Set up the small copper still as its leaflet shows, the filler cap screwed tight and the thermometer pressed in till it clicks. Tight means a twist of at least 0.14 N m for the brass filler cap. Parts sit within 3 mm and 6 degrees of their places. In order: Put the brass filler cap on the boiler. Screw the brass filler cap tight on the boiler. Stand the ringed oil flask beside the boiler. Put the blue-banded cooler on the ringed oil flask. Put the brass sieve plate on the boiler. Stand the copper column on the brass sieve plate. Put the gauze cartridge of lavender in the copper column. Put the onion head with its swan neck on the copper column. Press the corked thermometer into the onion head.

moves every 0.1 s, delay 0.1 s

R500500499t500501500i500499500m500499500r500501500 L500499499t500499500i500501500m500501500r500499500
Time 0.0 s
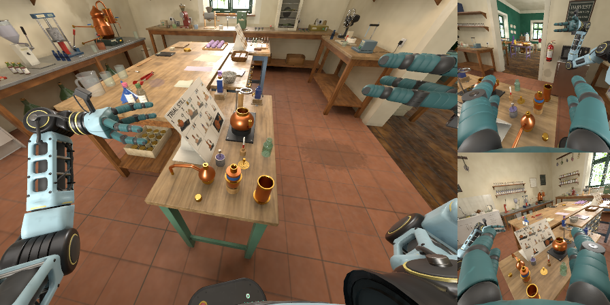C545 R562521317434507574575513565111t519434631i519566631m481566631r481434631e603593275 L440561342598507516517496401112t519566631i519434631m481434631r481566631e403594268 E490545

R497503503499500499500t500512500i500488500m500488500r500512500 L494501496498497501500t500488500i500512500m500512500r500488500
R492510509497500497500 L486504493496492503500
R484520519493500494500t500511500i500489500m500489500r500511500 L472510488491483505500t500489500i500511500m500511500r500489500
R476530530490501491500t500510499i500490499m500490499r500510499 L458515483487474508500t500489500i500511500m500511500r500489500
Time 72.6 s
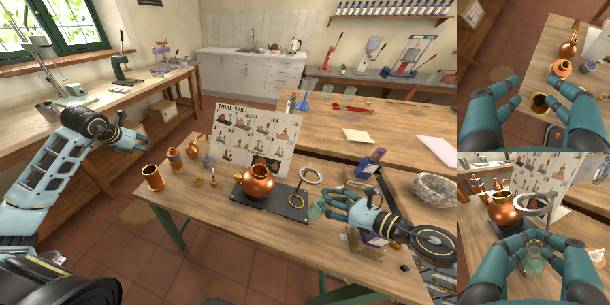C541 R577610323454541578586501550000t519498628i519509628m481519631r481482630e624561211 L411592366501582558600500499040t519528631i519472631m481472631r481528631e385586273 E516541

hold
hold
hold
hold
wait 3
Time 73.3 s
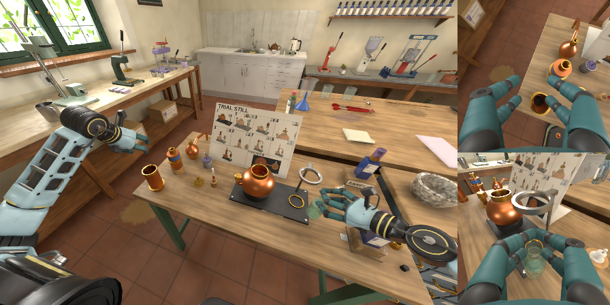C541 R577611324454541579587501550000t519498628i519509628m481519631r481482630e624562212 L411592366501582558600500499040t519528631i519472631m481472631r481528631e385586274 E516541

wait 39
R499500500
R495501506
R491503514
R487504521
R485505524
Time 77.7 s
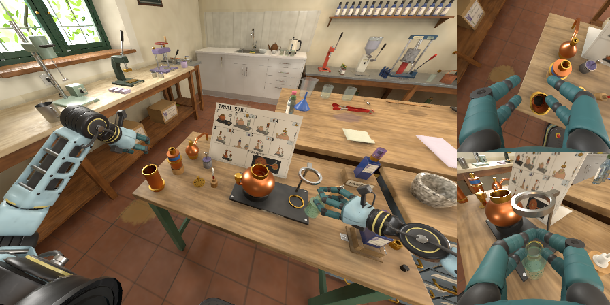C541 R575612326454541579587501550000t519498628i519509628m481519631r481482630e624562214 L411592366501582558600500499040t519528631i519472631m481472631r481528631e385586274 E516541

R486504523e500500532
R487503521
R489501519
R490501517
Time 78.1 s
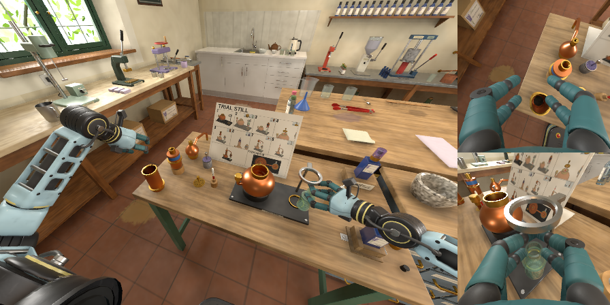C541 R571613333454541579586501550000t519498628i519509628m481519631r481482630e624564223 L411592366501582558600500499040t519528631i519472631m481472631r481528631e385586273 E516541

R492500515
R493501511
R495503507
R498505503
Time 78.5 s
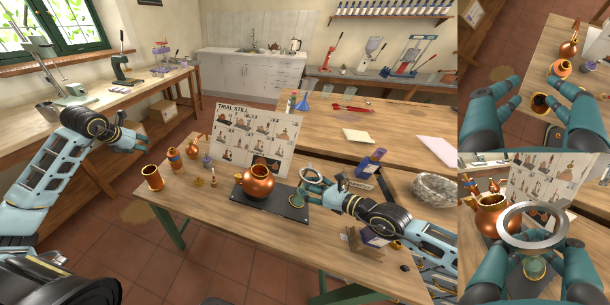C541 R568614338454541578586501550000t519498628i519509628m481519631r481482630e623565229 L411592366501582558600500499040t519528631i519472631m481472631r481528631e385586273 E516541

R499507500
R500507499
R500506499
hold
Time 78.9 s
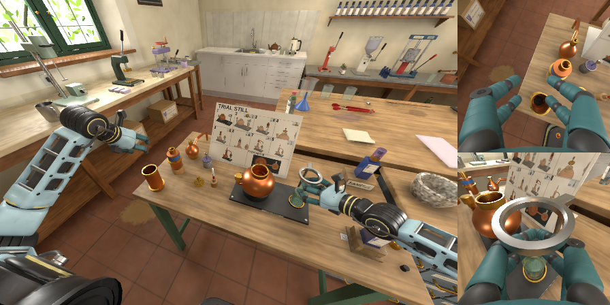C541 R567616339454541579586501550000t519498628i519509628m481519631r481482630e623566230 L411592366501582558600500499040t519528631i519472631m481472631r481528631e385586273 E516541

hold
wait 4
R499501499
hold
hold
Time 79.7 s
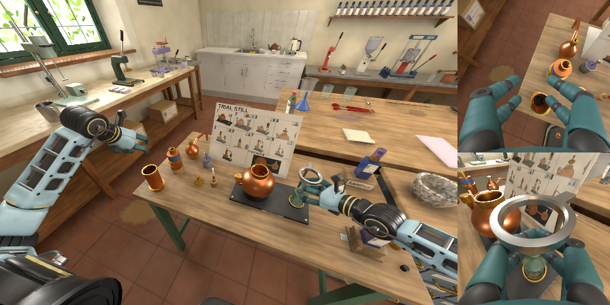C541 R568617339454541579587501550000t519498628i519509628m481519631r481482630e623567230 L411592366501582558600500499040t519528631i519472631m481472631r481528631e385586274 E516541

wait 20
R500500499
hold
hold
hold
hold
hold
hold
hold
Rt500510494
Rt500502498i500491496m500482493r500517493
Rt500487501i500505500m500496498r500503498
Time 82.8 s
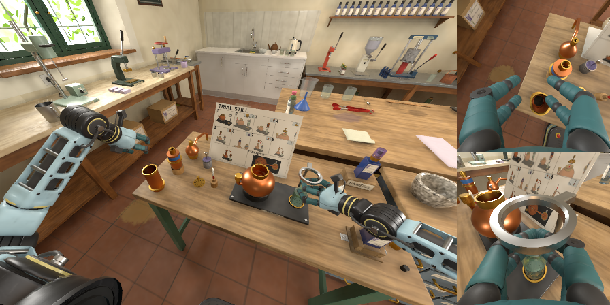C541 R568617339454541579587501550000t519499628i519509628m481519631r481482630e623567230 L411592366501582558600500499040t519528631i519472631m481472631r481528631e385586274 E516541

Rt500481502i500516502m500506500r500494500
Rt500480503i500517503m500507501r500492501
R500499499t500485502m500508501r500492501
Rm500505501r500495501
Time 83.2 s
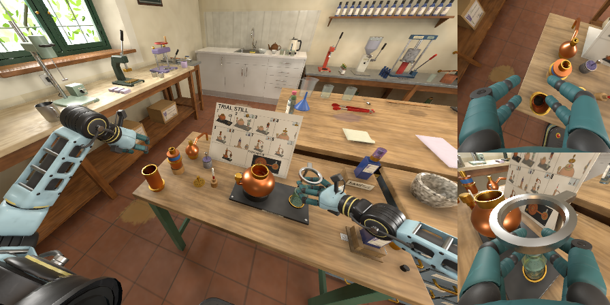C541 R567617339454541579587501550026t519480631i519522630m481524631r481476631e623567230 L411592366501582558600500499040t519528631i519472631m481472631r481528631e385586273 E516541

Rm500502500r500498500
hold
Rm500499500r500501500
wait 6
R504497490 L507501505
R510496481 L515503513
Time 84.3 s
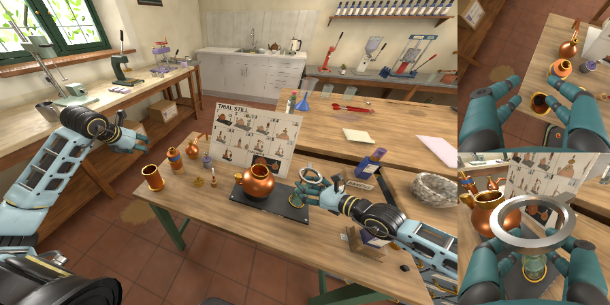C541 R568617339454541579587501550035t519474631i519526631m481526631r481474631e623567230 L411592366501582558600500499040t519528631i519472631m481472631r481528631e385586273 E516541

R517493470e505488469 L526506524e499489511
R521490462t500498500i500502500m500502500r500498500e504489458 L535508533e510485535
R526486459499502500500e502487451 L542510540500499500500e522495544
R531481459497504501500i500502500 L545510543e533504549
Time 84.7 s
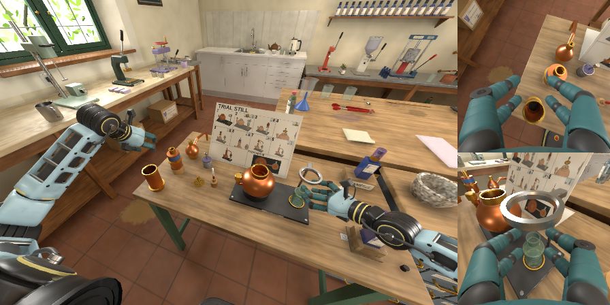C541 R572615332455542579587501549036t519474631i519526631m481526631r481474631e624564223 L417594372501582557600500499040t519528631i519472631m481472631r481528631e385582279 E516541

R538475463495510501500 L542508540
R545471468492516501500 L536506532
R550473472490520500500 L524503521
R553478474488523500500
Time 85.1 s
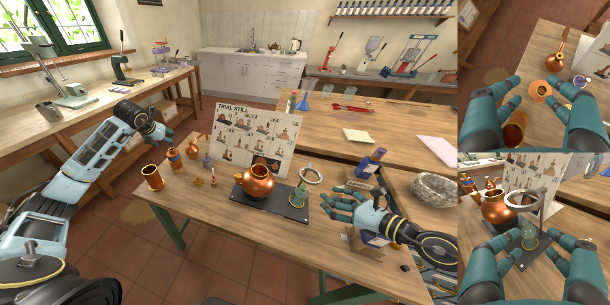C541 R583609320461545581591503542039t519472631i519527631m481528631r481472631e623558206 L429597385500582557600500500040t519528631i519472631m481472631r481528631e395583293 E516541

R555482475488524500500 L506500504
R556484475488524500500
R557485475488524500500
R557485475488524500500
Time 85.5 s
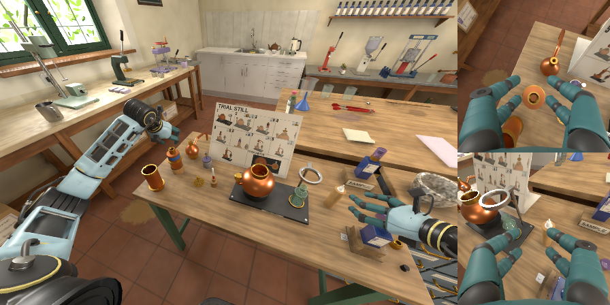C541 R602602312483556581598508515039t519472631i519528631m481528631r481472631e619551193 L433598388500582557600500500040t519528631i519472631m481472631r481528631e398584296 E516541

R557485475488525500500
R557485475488525500500e492495484
R557485476488525500500e495498491
R557485476488525500500e497500495
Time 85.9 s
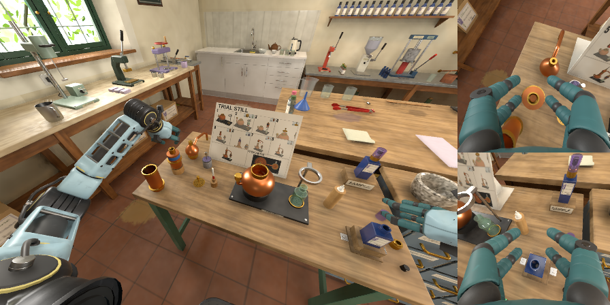C541 R617599305500565576599508493039t519472631i519528631m481528631r481472631e617549188 L433598388500582557600500500040t519528631i519472631m481472631r481528631e398584296 E516541

R557485476488525500500
R557485476488525500500
R557484476488524500500
R555485477488524500500
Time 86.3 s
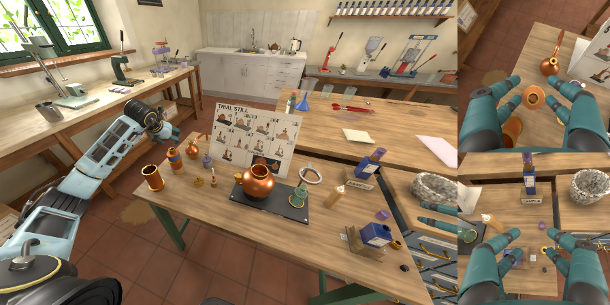C541 R635595298518574565594506467039t519472631i519528631m481528631r481472631e616548186 L433598388500582557600500500040t519528631i519472631m481472631r481528631e398584296 E516541

R548486479489521500500
R539488483491517500500
R525491488494512500500
hold
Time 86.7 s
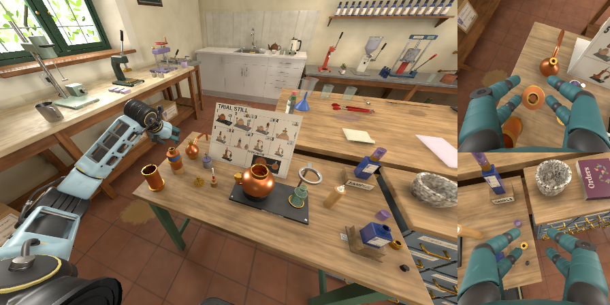C541 R651591291530581550584502446039t519472631i519528631m481528631r481472631e617548189 L433598388500582557600500500040t519528631i519472631m481472631r481528631e398584296 E516541

R505497497499503499500
hold
hold
hold
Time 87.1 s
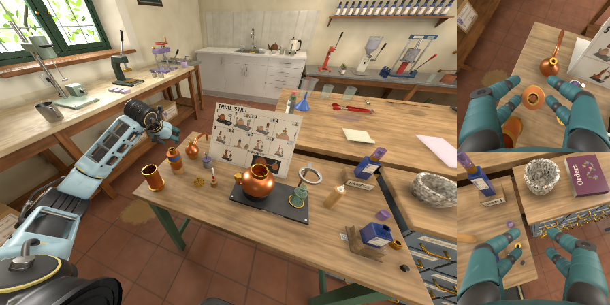C541 R654590290533582546581500442039t519472631i519528631m481528631r481472631e617548190 L433598388500582557600500500040t519528631i519472631m481472631r481528631e398584296 E516541

hold
hold
L498500499
hold
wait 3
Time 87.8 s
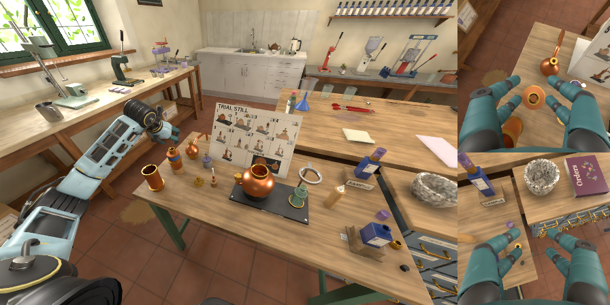C541 R654590290533582546581500442039t519472631i519528631m481528631r481472631e617548190 L433598388500582557600500500040t519528631i519472631m481472631r481528631e398584296 E516541

L499506499
L499513498
L499521498
L499525498t500495500i500505500m500505500r500495500
L499525499
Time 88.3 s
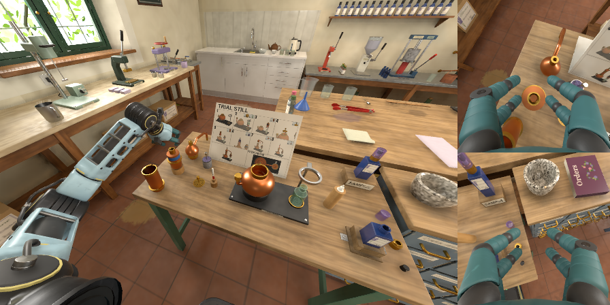C541 R654590290533582546581500442039t519472631i519528631m481528631r481472631e617548190 L433601388500582557600500500040t519528631i519472631m481472631r481528631e397585294 E516541

L499522499t500495500
L500515499t500495500i500505500m500505500r500496500
L500508499t500495500i500505500m500505500r500496500
Lt500495500r500496500
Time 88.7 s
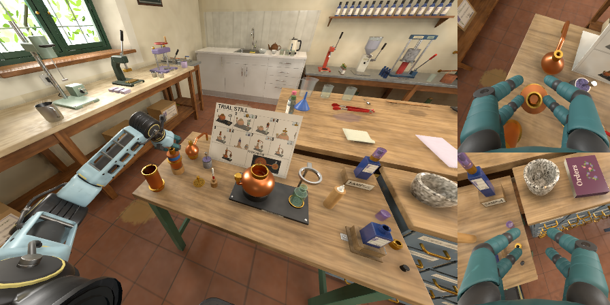C541 R654590290533582546581500442039t519472631i519528631m481528631r481472631e617548190 L433608388500582557600500500029t519523631i519477631m481477631r481523631e397587293 E516541

Lt500495500i500505500m500505500r500496500
Lt500495500i500505500m500500501r500496500
L499500499t500495500m500499500r500501500
Lt500495500i500505500
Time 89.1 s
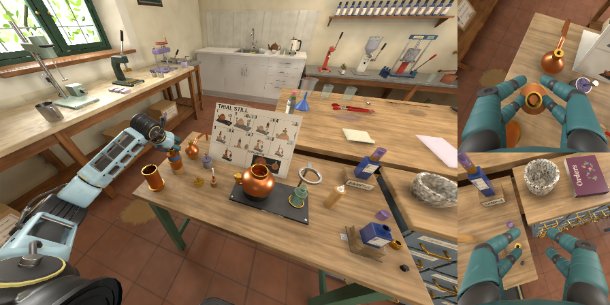C541 R654590290533582546581500442039t519472631i519528631m481528631r481472631e617548190 L433609388500582557600500500018t519516631i519482631m481480631r481520631e397587292 E516541

Lt500495500i500505500m500500499
Lt500495500
Lt500495500i500505500
Lt500495500i500505500
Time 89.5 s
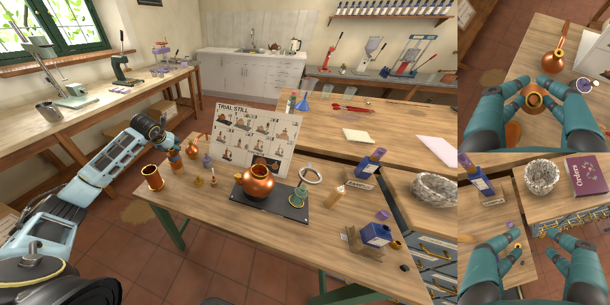C541 R654590290533582546581500442039t519472631i519528631m481528631r481472631e617548190 L433609388500582557600500500007t519510631i519488631m481479631r481521631e397587292 E516541

Lt500495500
Li500505500
Lt500499500i500503500
Lt500494497i500509496m500509497r500491497
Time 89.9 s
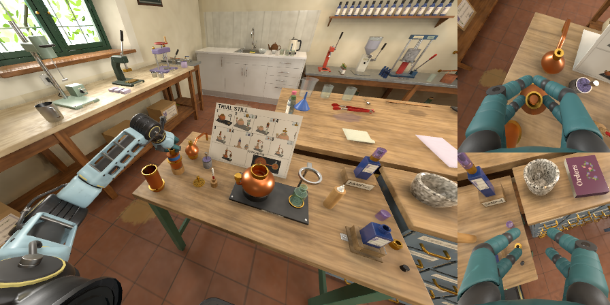C541 R654590290533582546581500442039t519472631i519528631m481528631r481472631e617548190 L433609388500582557600500500000t519505631i519492631m481479631r481521631e397587292 E516541

Lt500499499i500504499m500504500r500495500
Li500503499m500500501r500499500
Lt500491496i500513494m500511497r500488496
Lt500483491i500524486m500523490r500476490
L499499499t500479487i500530479m500531484r500469484
L499495499t500480488i500530480r500470485
L499490499m500529485
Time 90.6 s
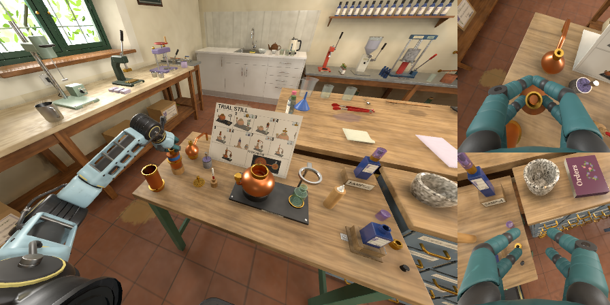C541 R654590290533582546581500442039t519472631i519528631m481528631r481472631e617548190 L433609388500582557600500500000t519503630i519494631m481482631r481518630e397587292 E516541

L500485499r500471485
L500482498
L500480498e504498506
L500479499
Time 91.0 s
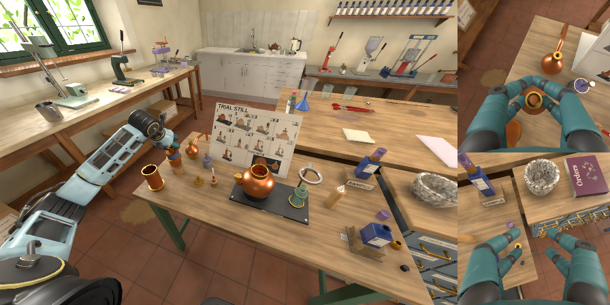C541 R654590290533582546581500442039t519472631i519528631m481528631r481472631e617548190 L433605387500582557600500500000t519503630i519494631m481482630r481518630e397586293 E516541

L500477499
L500475499
L500472499
L499472498
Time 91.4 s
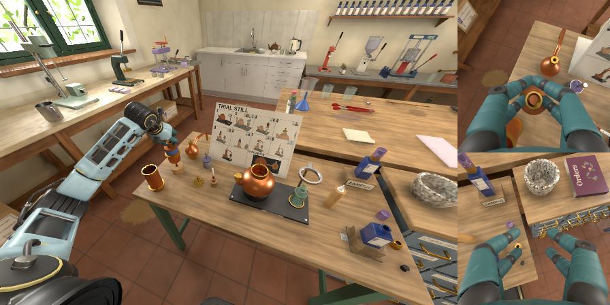C541 R654590290533582546581500442039t519472631i519528631m481528631r481472631e617548190 L433599387500582557600500500000t519503630i519494631m481482630r481518630e398585295 E516541

L499478499
hold
hold
hold
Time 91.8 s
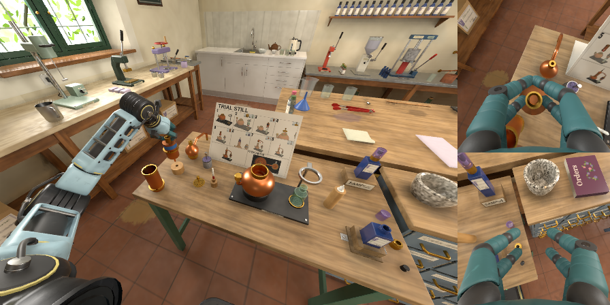C541 R654590290533582546581500442039t519472631i519528631m481528631r481472631e617548190 L433592388500582557600500500000t519503630i519494631m481482630r481518630e398582297 E516541

hold
L506493496500501500500
L514486493500503500500
L526475489500506500500
L536466486500509500500
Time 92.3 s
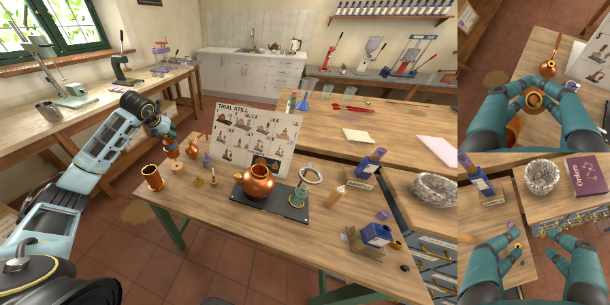C541 R654590290533582546581500442039t519472631i519528631m481528631r481472631e618548190 L434591387501582557600500499000t519503630i519494631m481482630r481518630e399582297 E516541

L544458483500512500500
L549453481500513500500
L553452480500514500500e524481525
L556453479500515500500e523474525
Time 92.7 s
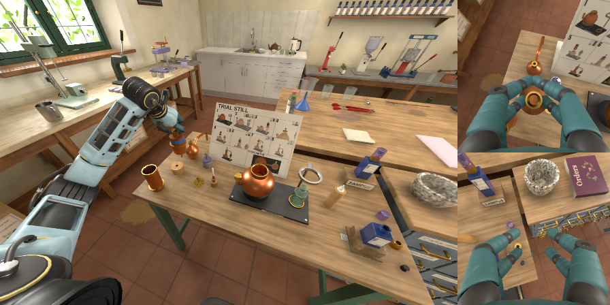C541 R654590290534582546581500442039t519472631i519528631m481528631r481472631e617548190 L446580383506582557599500488000t519503630i519494631m481482630r481518630e403579303 E516541

L559457477500516500500e521470523
L562462476500517499500e521469521
L565469475500517499500e522469519
L567475475500518499500e524473517
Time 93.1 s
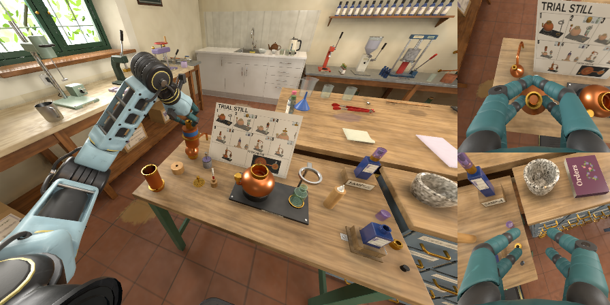C541 R654590290533582546581500442039t519472631i519528631m481528631r481472631e617548190 L464567376515582556596501473000t519503630i519494631m481482630r481518630e410571310 E516541

L568483474499518499500
L569488474499519499500
L570492474499519499500
L571494474500519499500
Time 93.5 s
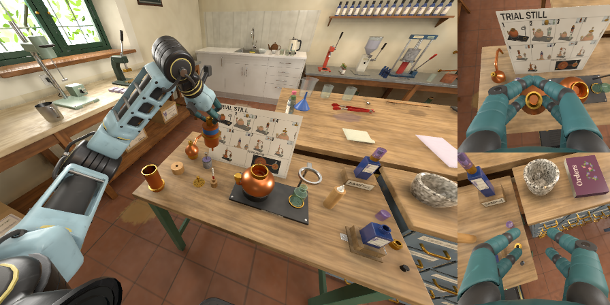C541 R654590290533582546581500442039t519472631i519528631m481528631r481472631e617548190 L486561369525582551589501455000t519503630i519494631m481482630r481518630e418564315 E516541

L571496473500519499500
L571496473500519499500
L571496473500519499500
L571496474500519499500e551492504
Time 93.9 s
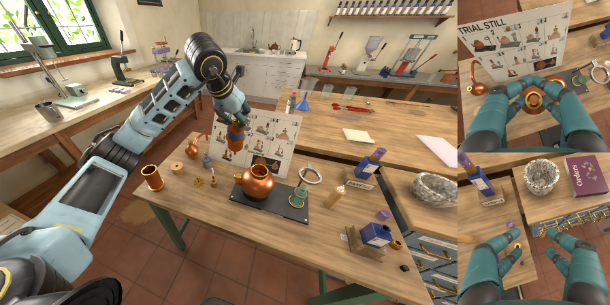C541 R654590290533582546581500442039t519472631i519528631m481528631r481472631e617548190 L508560361535582545579500439000t519503630i519494631m481482630r481518630e431562319 E516541

L571496474500519499500e552492501
L571496474500519499500e551491498
L571496474500519499500e551489495
L570496474501519499500e552487492
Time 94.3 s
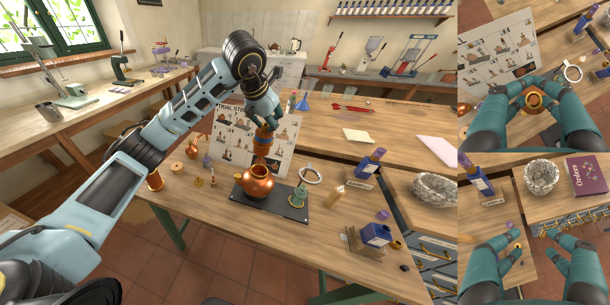C541 R654590290533582546581500442039t519472631i519528631m481528631r481472631e617548190 L530559354543582537565500424000t519503630i519494631m481482630r481518630e447559320 E516541

L570496474501518499500e554488488
L570496474501518499500
L565497475500517499500
L557501478500515499500
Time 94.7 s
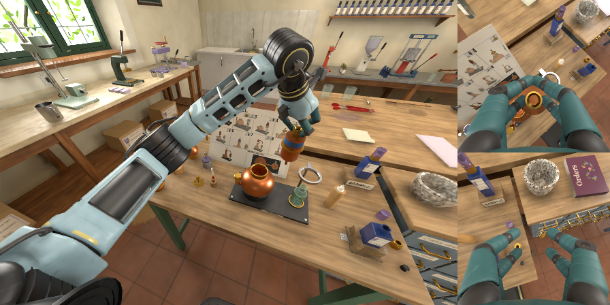C541 R654590290533582546581500442039t519472631i519528631m481528631r481472631e617548190 L552558346549582528549500413000t519503630i519494631m481482630r481518630e463555317 E516541

L542510483500512498500
L528521489500508498500
L514528494
L506530497
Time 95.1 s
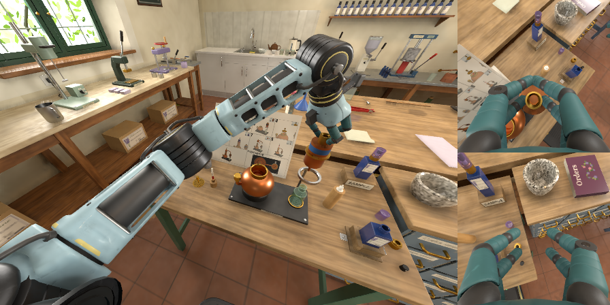C541 R654590290533582546581500442039t519472631i519528631m481528631r481472631e616548190 L568560340553582520536500407000t519503630i519494631m481482630r481518630e473552312 E516541

L501522499
hold
hold
hold
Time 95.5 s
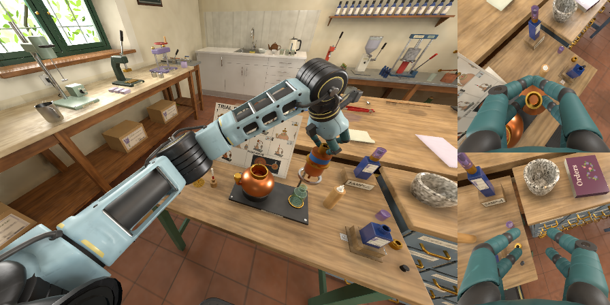C541 R654590290533582546581500442039t519472631i519528631m481528631r481472631e617548190 L570568340554582520535499406000t519503630i519494631m481482630r481518630e473557312 E516541

hold
hold
hold
L497503498
